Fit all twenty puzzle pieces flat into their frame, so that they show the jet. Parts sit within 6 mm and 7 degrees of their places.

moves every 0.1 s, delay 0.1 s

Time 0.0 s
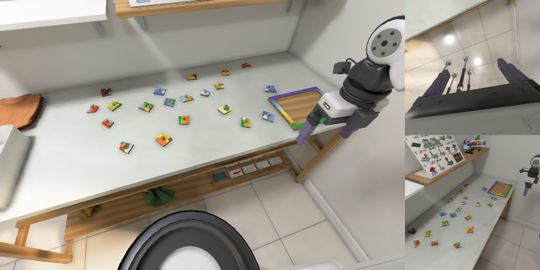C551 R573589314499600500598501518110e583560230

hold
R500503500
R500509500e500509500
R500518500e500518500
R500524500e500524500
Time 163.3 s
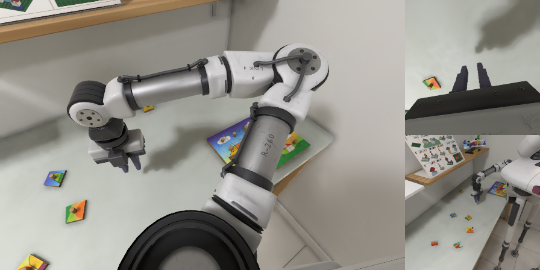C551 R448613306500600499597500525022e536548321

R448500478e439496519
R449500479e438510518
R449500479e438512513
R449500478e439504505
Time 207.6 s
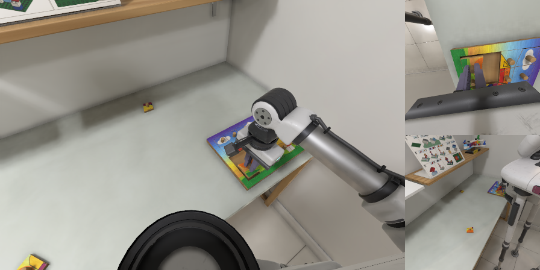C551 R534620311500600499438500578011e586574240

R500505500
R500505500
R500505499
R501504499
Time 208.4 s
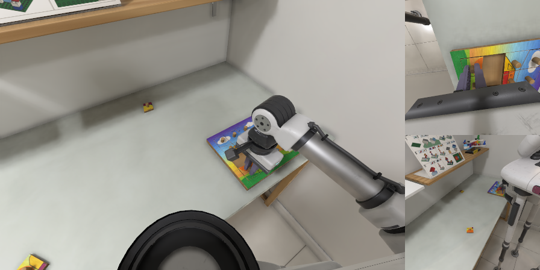C551 R535623311500600500438500578011e586577239

hold
R500501500
R500501500500500500512
hold
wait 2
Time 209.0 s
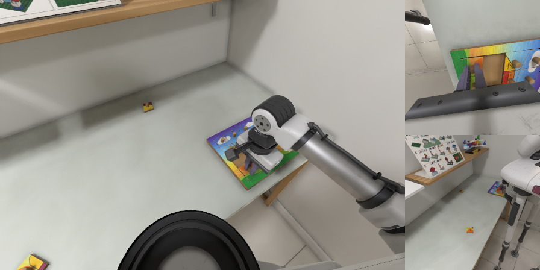C551 R535623311500600500438500578011e586577239

hold
hold
R500498500
R500493500
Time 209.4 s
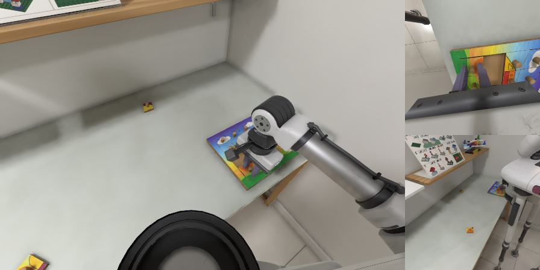C551 R535624311500600500438500578023e586577239

R498486500
R491481502500501500500
R483479505500503500500e500481518
R470484509500506500500e499480532
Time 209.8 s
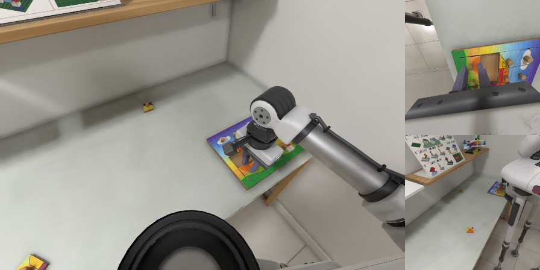C551 R532617311501600500438500579023e586574241

R458490511500508500500e497480544
R450496511500509501500e493481551
R446499510500510501500e489481555
R445500508500511501500e483480557
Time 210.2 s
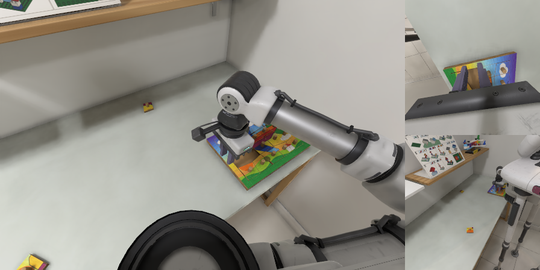C551 R514613316501600500449501586023e584565258

R445500506500511500500e479480557
R445500503501510500500e474480555
R445500500501510501500e469481552
R445500497500511501500e466481549
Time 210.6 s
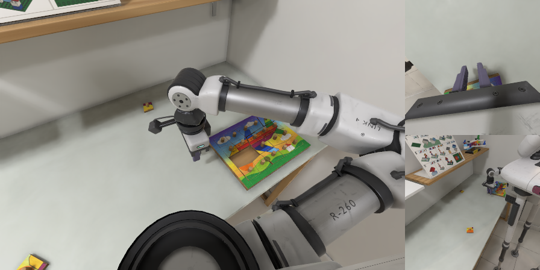C551 R490613318501600500463500593023e575556283

R446500494500511501500e461482546
R447500490500511501500e458485543
R447500487500511501500e456498545
R448500483500511501500e453500542
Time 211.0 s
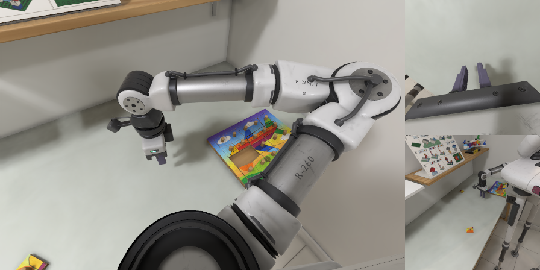C551 R467613315501600500479501598023e558548304

R450501479500511501500e450505539
R452500475500511501500e448507535
R453500473500510501500e445497527
R455500469500510500500e444498524
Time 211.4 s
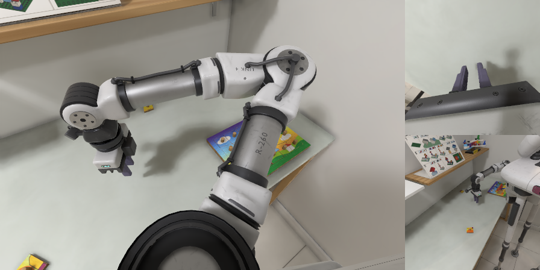C551 R446613306501600500495500600023e536549321

R458500466500511500500e442505521
R460500464500511501500e443500514
R462500461499511501500e442501510
R465500458499511501500e441505507
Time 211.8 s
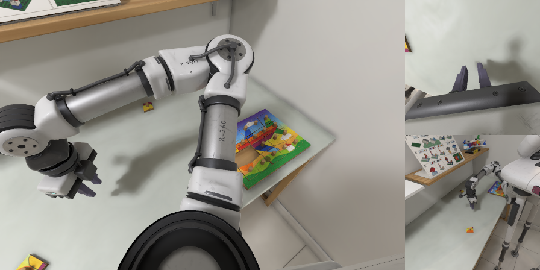C551 R428613291501600500510500599023e511548329

R467500457500511501500e442500501
R469500456500510500500e443495495
R471500455500510500500e442505494
R474501454499509501500e444507490
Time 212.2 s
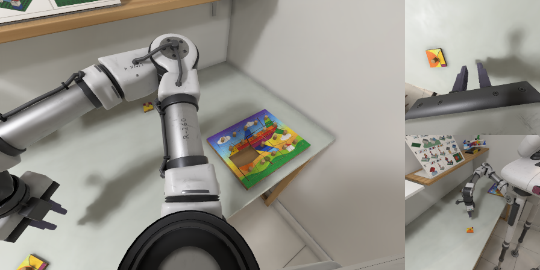C551 R414613272502600500526500597023e485548330

R476502455499507501500
R481505463500504500500
R486509472
R493511483
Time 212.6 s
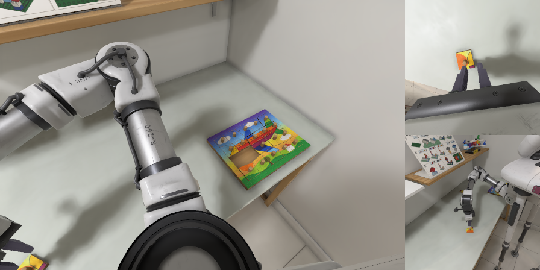C551 R404615255502600500534499594023e462549324

R497510492
R499506498
hold
hold
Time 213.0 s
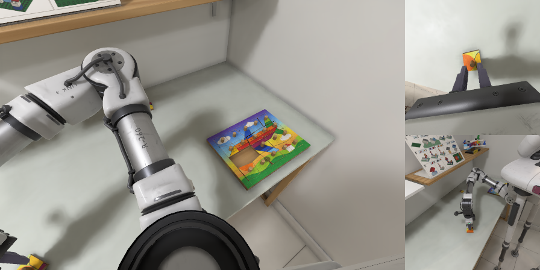C551 R403619252501600500534500594023e457551322

R500503500
R500507500
R500511500
R500513500
R500511500e500501501
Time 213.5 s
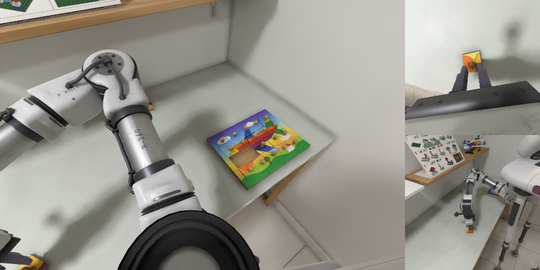C551 R403621252501600500534500594023e456552322

R500508500500500500477
R500505500
R500503500
hold
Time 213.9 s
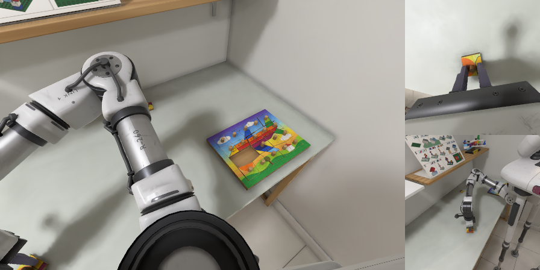C551 R403625252501600500534500594023e455553322

hold
hold
hold
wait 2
R500493500
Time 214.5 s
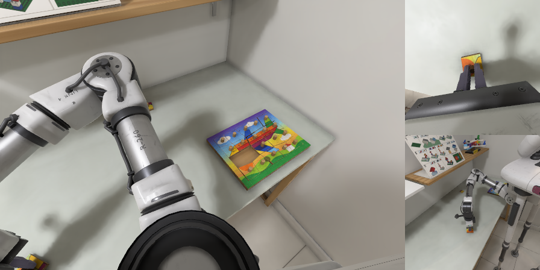C551 R403625252501600500534500594010e455553322

R501485501
R503478506500499501500
R507476513500498500500
R515480525500496500500
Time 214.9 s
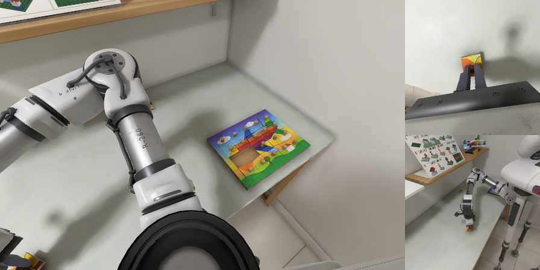C551 R403620253501600500534500594010e458551323

R522486535500493500500
R527493542500491500500e553504517
R531498544500490499500
R534500544500490499500
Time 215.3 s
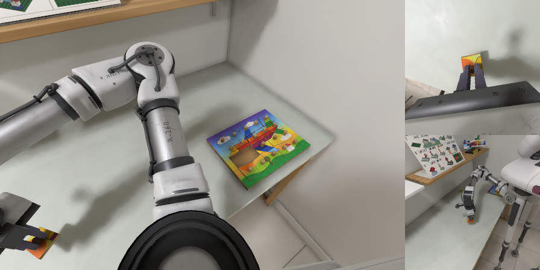C551 R412613266500600499525501597010e476551329

R535501543501490500500
R537500541501489500500
R539500540500489500500e564515497
R541500538500490500500
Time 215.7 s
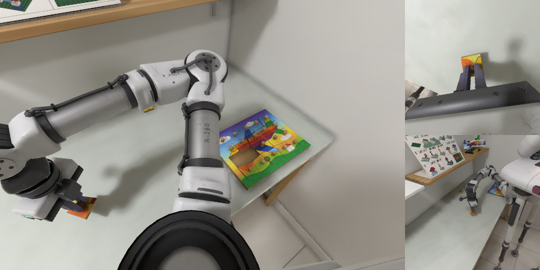C551 R427613285500600499509501600010e503558333

R543500536501490499500
R544500534501490499500
R546501532500489499500
R548500529500489500500e558513470
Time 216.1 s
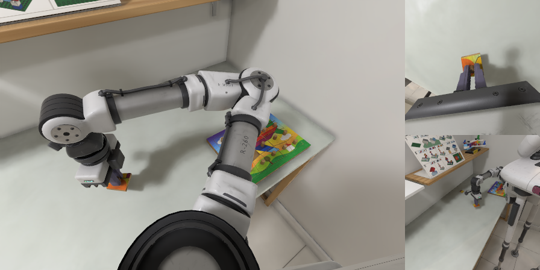C551 R446613300500600499493501600010e530566328

R549500527501490500500e558498462
R551500524501490499500e553499459
R552500521500489499500e549500455
R552500519500489500500e546497450
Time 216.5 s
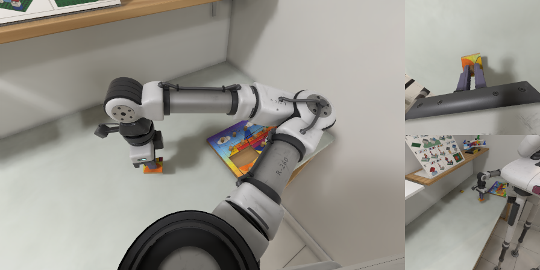C551 R467613312500600500478500598010e556569313

R554500516500490499500e541501449
R555500513500490499500e535496446
R555500512500489500500e530501446
R555499509500489500500e525496445
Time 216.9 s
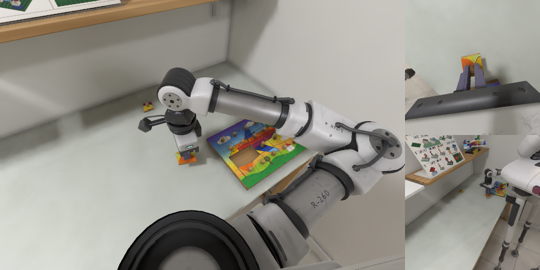C551 R490613319499600499463501593010e574569290

R555500506500489499500e521494445
R555500504501491499500e516501448
R553501503500493499500e512501453
R545505501500495499500e507493459
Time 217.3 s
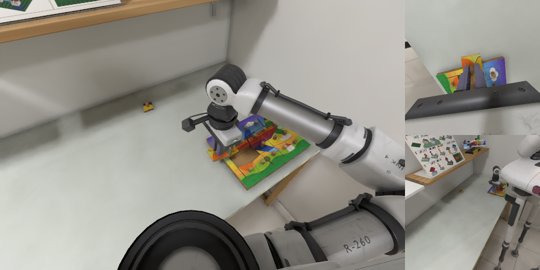C551 R514613321499600500449500586010e583569266

R535508500e504496469
R521509500500499500500
R509509500
R502506500
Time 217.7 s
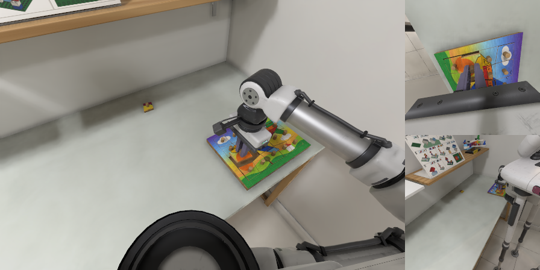C551 R529616322499600499445500584010e585569253

hold
hold
R500500500
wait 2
R500504500
R499509500
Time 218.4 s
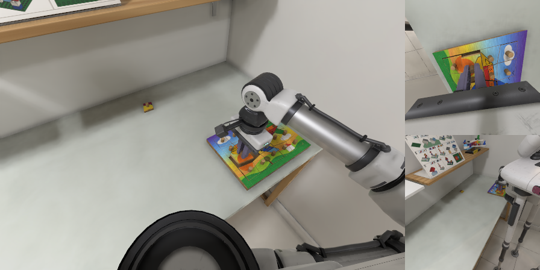C551 R530618322499600499445500584010e586570252

R499510500
R500509500
R500507500
R499505499
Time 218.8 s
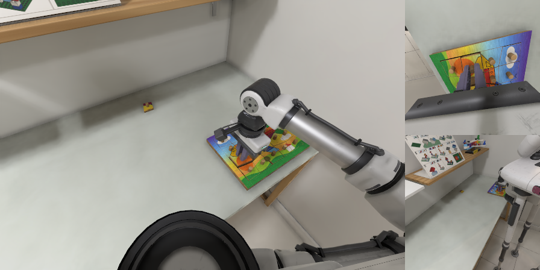C551 R530621322499600499445500584010e586572253

R499503499
R499502499
R500501500
hold
